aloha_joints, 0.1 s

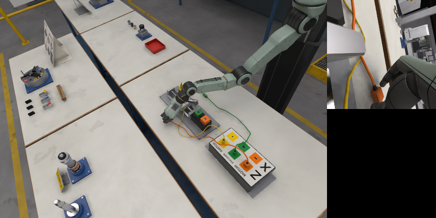R joints 34 41 61 6 -54 -57, 754 -444 885, 10 -56 -83, 99 17 0, 27, tips 19 24 149, 20 87 150, 8 52 89, -14 49 80. Torso joints 616. Base. Camera 1284 156 1955, -41 -48 -77, -63 76 -14
[0.585, 0.724, 1.057, 0.109, -0.934, -0.989, 0.23, 0.019, 0.024, 0.149, 0.020, 0.087, 0.150, 0.008, 0.052, 0.089, -0.014, 0.049, 0.080, 0.616, 0.000, 0.000, 0.000]

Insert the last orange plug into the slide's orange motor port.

[0.585, 0.723, 1.044, 0.111, -0.921, -0.991, 0.23, 0.019, 0.024, 0.149, 0.020, 0.088, 0.150, 0.008, 0.052, 0.088, -0.014, 0.049, 0.080, 0.616, 0.000, 0.000, 0.000]
